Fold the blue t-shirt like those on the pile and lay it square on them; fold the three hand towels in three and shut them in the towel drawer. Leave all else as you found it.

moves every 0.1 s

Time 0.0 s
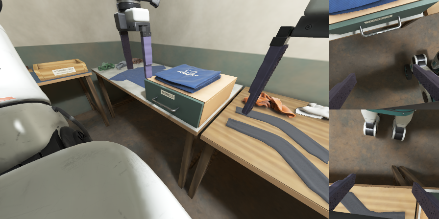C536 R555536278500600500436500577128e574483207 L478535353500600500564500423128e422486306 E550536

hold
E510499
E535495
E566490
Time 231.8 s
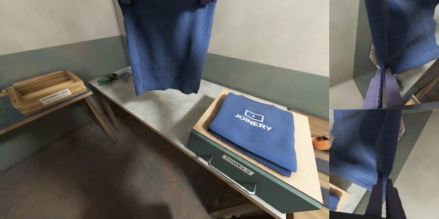C543 R530497352501562579500421562008e589482268 L476497352500562579499579438008e413482263 E500543

B500500419
L500499500 B500500419
B500500421
B500500424
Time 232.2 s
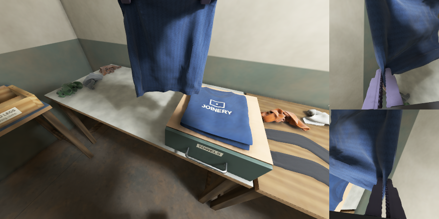C543 R530497352501562579500421562008e589482267 L476497352500562579499579438008e413482263 E500543

B500500426
R499499500 B500500430
B500500434
B500500439
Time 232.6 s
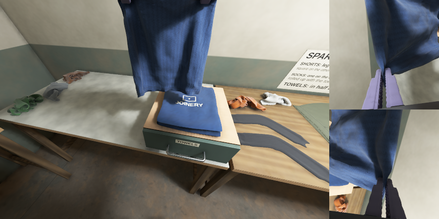C543 R529497352501562579500421562007e589482267 L476497352500562579499579438008e413482264 E500543

B500500444
B500500450
L499500499 B500500457
R499500500 B500500464
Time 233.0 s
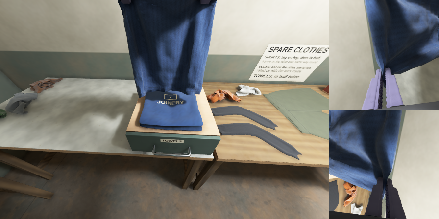C543 R529497352501562579500421562007e590482266 L476497352500562579499579438008e413482265 E500543

B500500471
R499500500 B500500478
L499500500 B500500486
R499500500500500500500 L498500500 B500500494
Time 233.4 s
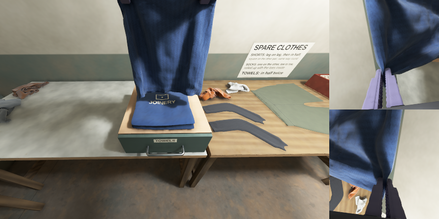C543 R529497352501562579500421562007e590482265 L476497352500562579499579438008e414482266 E500543

hold
hold
hold
hold
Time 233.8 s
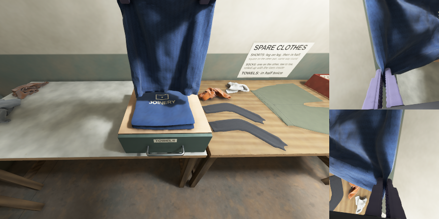C543 R529497352501562579500421562007e590482265 L476497352500562579499579438008e414482266 E500543

hold
hold
hold
hold
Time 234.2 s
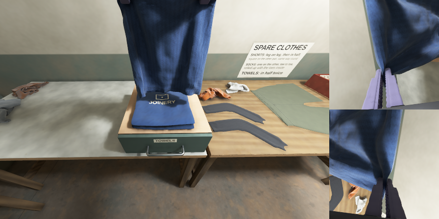C543 R529497352501562579500421562007e590482265 L476497352500562579499579438008e414482266 E500543

hold
hold
hold
hold
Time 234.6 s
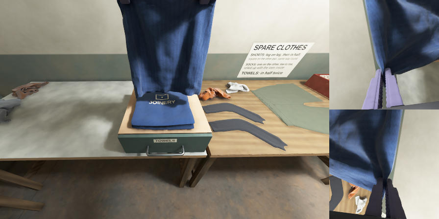C543 R529497352501562579500421562007e590482265 L476497352500562579499579438008e414482266 E500543

hold
hold
hold
hold
hold
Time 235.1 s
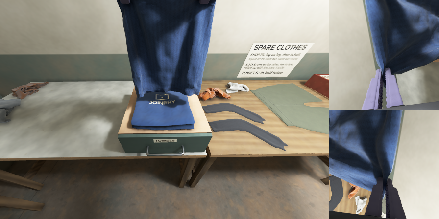C543 R529497352501562579500421562007e590482265 L476497352500562579499579438008e414482266 E500543

hold
hold
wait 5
Re501508509
R499500500e501515517
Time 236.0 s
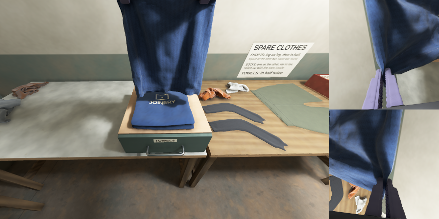C543 R529497352501562579500421562007e590484267 L476497352500562579499579438008e414482266 E500543

Re500517518
Re499516517
Re498516517
R500499501e497513514 L500500501
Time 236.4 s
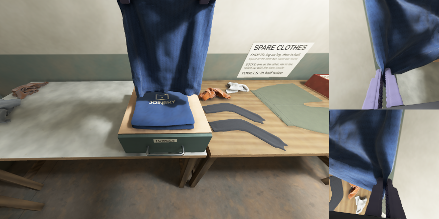C543 R529497352501562579500421562007e590491274 L476497352500562579499579438008e414482266 E500543

R499500507502500500500e497506506 L498500507501500500500
R497500515503500500500e496502503 L496500514503500500500
R495500522504500500500 L495500521504500500500
R494500527504500500500 L494500527504500500500
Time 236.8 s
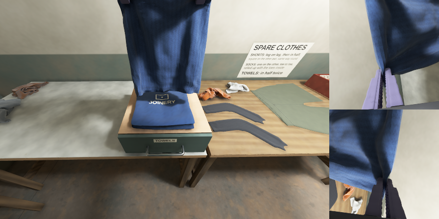C543 R527497360501558581500419558007e588493277 L474497360500558581500581442008e414484268 E500543

R494501528504500500500 L495502528504500500500
R495501528505500501500 L495501528505500500500
R495501527506499501500 L495501527506500500500
R496501528506499500500 L495501527506500500500e503504507
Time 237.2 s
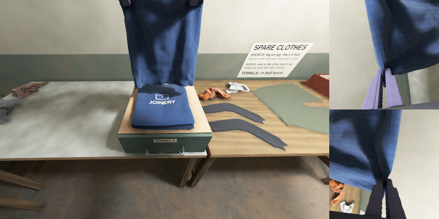C543 R525498371500553585500415553007e584496281 L472498370500553585500585447007e415487272 E500543

R496501528505500500500 L496501528505499500500
R496501527505500500500 L497501527505500500500
R497502527505499500500 L497502527505500500500
R497502527505499501500 L497502527505500500500
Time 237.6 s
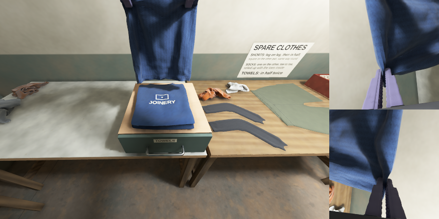C543 R524499385499547588499412547007e580498284 L470499384499547588500588453007e418490276 E500543

R498502528506500501500 L499502527506500500500
R499501527506500500500 L499502527506500500500
R499502527505500500500 L499502527505500500500
R499503527505500500500 L500503527504500500500e513506509
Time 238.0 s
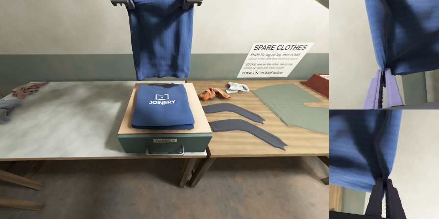C543 R523500396499541591500409541007e574502287 L470500395499541591500591459007e422494281 E500543

R500505527505500500500 L500505527505500500500
R500505527505500501500 L500505526505500500500
R499505527505500501500 L499506526504500500500
R499506526505500500500 L499506527505500500500
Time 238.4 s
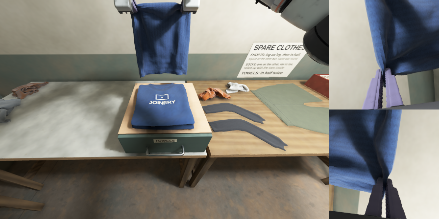C543 R523503409499534594500406534007e568506290 L470503409499535594500594465007e428499286 E500543

R499507526504500500500 L500507527505500500500
R500507527505500500500 L500507527505500500500
R499508527505500500500 L500507526505500500500
R499507525505500500500 L500508524505500500500
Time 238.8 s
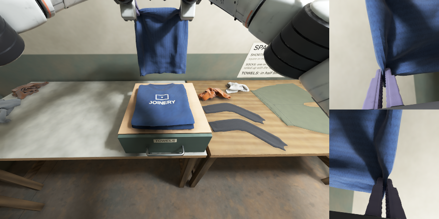C543 R523507421499529596500404529007e557511293 L470507421499529596500596471007e436506291 E500543

R499505519504500500500 L500506519504500500500
R500504511503500500500 L499504513
R500502504 L500501506
hold
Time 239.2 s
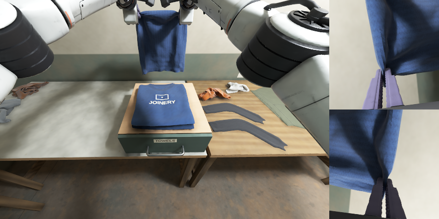C543 R523509425499526597499403526007e546515292 L470508425500526596500596474007e443511293 E500543

R500499500 L500499500501499500500
hold
hold
hold
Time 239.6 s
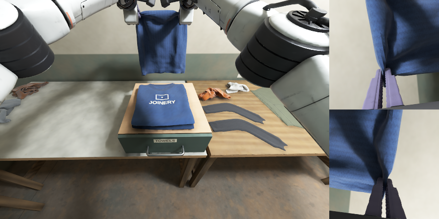C543 R523509425499526597500403526007e545515292 L470508425499526597501597474007e443511293 E500543

hold
L500499500
L500498500
hold
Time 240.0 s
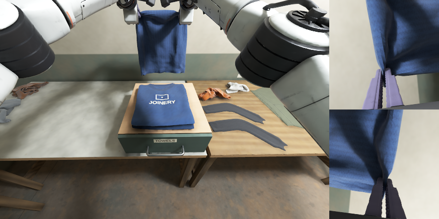C543 R523509425499526597500403526007e545515292 L470508425499526597500597474007e443511293 E500543

hold
L500500500
hold
hold
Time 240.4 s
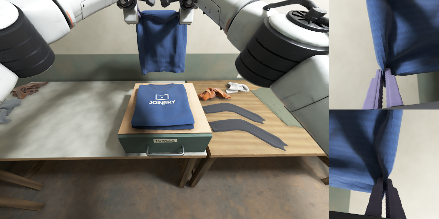C543 R523509425499526597500403526007e545515292 L470508425499526597500597474007e444511293 E500543

hold
hold
hold
hold
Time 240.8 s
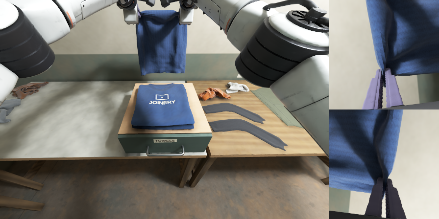C543 R523509425499526597500403526007e545515292 L470508425499526597500597474007e443511293 E500543

hold
hold
hold
hold
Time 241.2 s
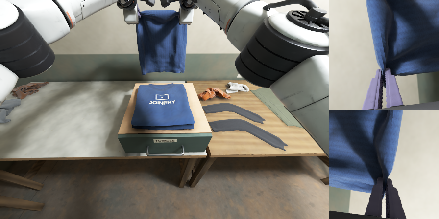C543 R523509425499526597500403526007e545515292 L470508425499526597501597474007e443511293 E500543

hold
hold
hold
hold
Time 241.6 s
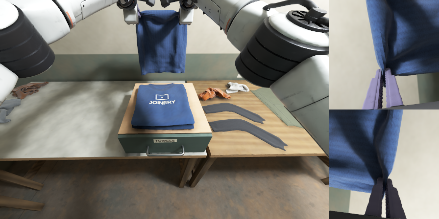C543 R523509425499526597500403526007e545515292 L470508425499526597501597474007e443511293 E500543

hold
hold
hold
hold
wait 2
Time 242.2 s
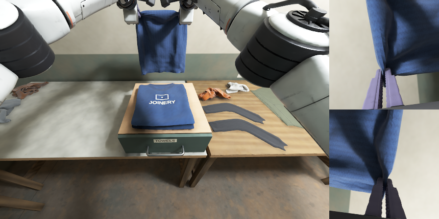C543 R523509425499526597500403526007e545515292 L470508425499526597501597474007e443511293 E500543

R498503500 L499503498
R497507498500499500500 L497508496
R496512495 L495512493e477494496
R496515492 L496514490
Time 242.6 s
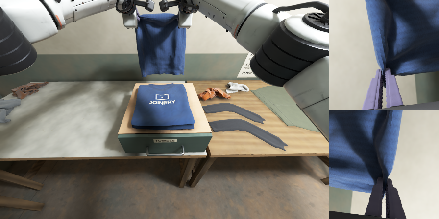C543 R521512424499526597499403526007e553515294 L468512423499526597500597474007e437509292 E500543

R496515489500499501500 L496515487500499500500
R497513488 L496513486
R499511487500499500500 L498510485
R500509485499499500500 L500509484499500500500
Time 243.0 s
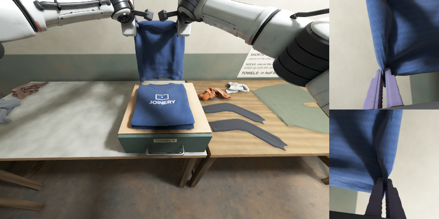C543 R520518419498526597499403526007e565516294 L467517418498525597501597475007e427507290 E500543

R500507483498500500500 L500507483498500500500
R501506481498500500500 L501506482498500500500
R501506480498500500500 L500506480498500500500
R501506480498500500500 L500506480498500500500
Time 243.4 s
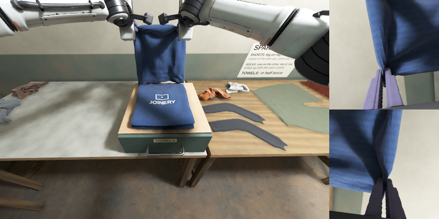C543 R521521410497529596499404529007e574515293 L467520408498528596501596472007e421505287 E500543

R500506480 L501505480498500500500e490492493
R501506481498500500500 L501506481498500500500e491492492
R501507482 L500507482
R500508482499500500500 L501509483499500500500
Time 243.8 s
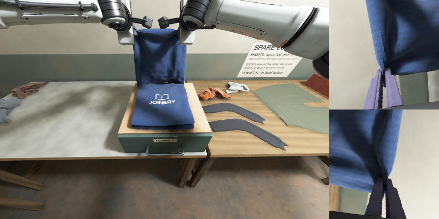C543 R521524401497531595499405531007e581514292 L468523400498530595501595470007e415502284 E500543

R501509483499500500500 L500509483499500500500
R501509483499500500500 L501509483499500500500
R501509483499500500500 L500509483499500500500
R500510484499500500500 L501510483498500500500
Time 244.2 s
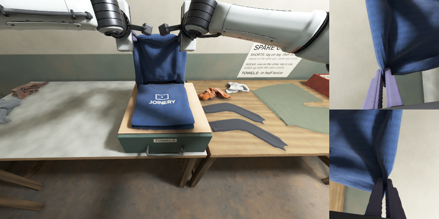C543 R521528394497532595499405532007e586515290 L468528392498532595501595468007e411502282 E500543

R501511484498500500500 L501511484
R501512484e508498497 L501511484
R501511484 L500511484499499500500
R500511484499500500500 L500512484
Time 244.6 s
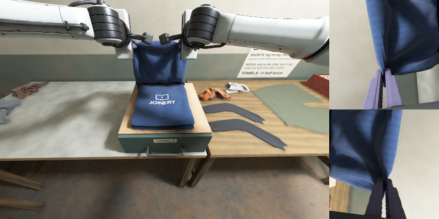C543 R521533386497533594499406533007e590515289 L468533385497533594501594467007e408503280 E500543

R501513484 L501512485499500500500
R501513485499500500500 L501513485498500500500e496499496
R501513485 L500513485e496499496
R501513485499501500500 L501513485499500500500e495501498
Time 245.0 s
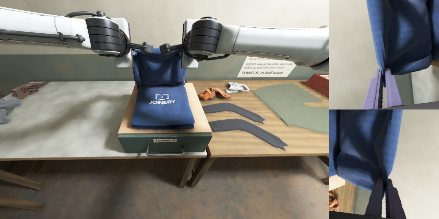C543 R522539379497535594499406535007e593517288 L468538378497535594501594465007e406503279 E500543

R501513485498501500500 L501514485499500500500e496502499
R501514486 L500514485499500500500
R501515486499500500500 L501514486499500500500
R501514486499500500500 L501514487499500500500
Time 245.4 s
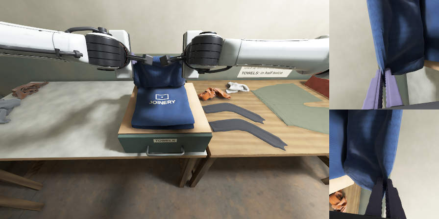C543 R522545373497536593499407536007e595518287 L469544372498536593501593464007e404504279 E500543

R500512489499500500500 L501512489
R500508492 L500509492499500500500
R500504496 L500505496
hold
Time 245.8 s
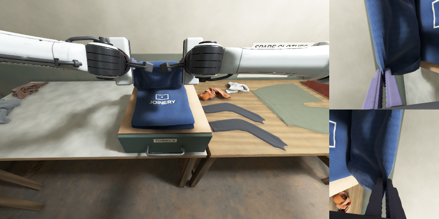C543 R522548370497537593499407537007e596520287 L469548369498537593501593463007e403505279 E500543

R500501500
hold
hold
hold
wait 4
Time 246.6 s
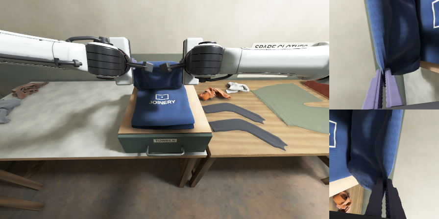C543 R522548370497537593499407537007e596520287 L469548369498537593501593463007e403505279 E500543

R500502497499500500500 L500503497
R501506493 L500506493499500500500
R501509489499500500500 L500510489
R501513487 L501512487499500500500
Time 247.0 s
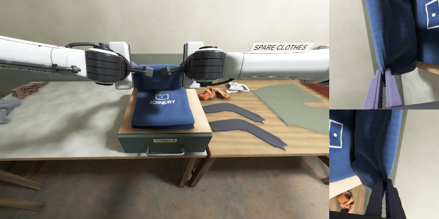C543 R522551367497538592499408538007e597520287 L469551365498538592501592462007e402506279 E500543

R501514486499500500500 L501514486
R501513485498500500500 L500514485498500500500e500498499
R501513485 L501513485e501499500
R500513485499500500500 L501512485499500500500
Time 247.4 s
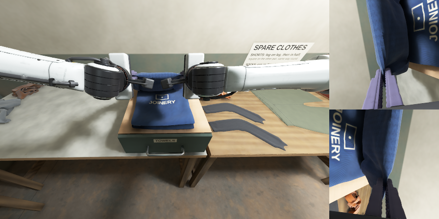C543 R523557360497540592499408540007e598522287 L470557359498540592501592460007e402506279 E500543

R501513485498500500500 L501514485498499500500
R501513485 L500514485
R501513485499501500500e500501501 L501513485498500500500
R500513485498500500500 L500513485
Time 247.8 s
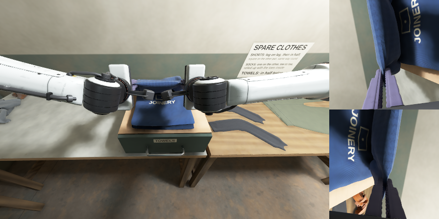C543 R523563353497542591499409542007e599524287 L470563352498542591502591458007e402508280 E500543

R500513485 L500513485499500500500
R501514485498500500500 L501514485498500500500
R501513485 L501513485
R501513485498501500500 L501513485498500500500
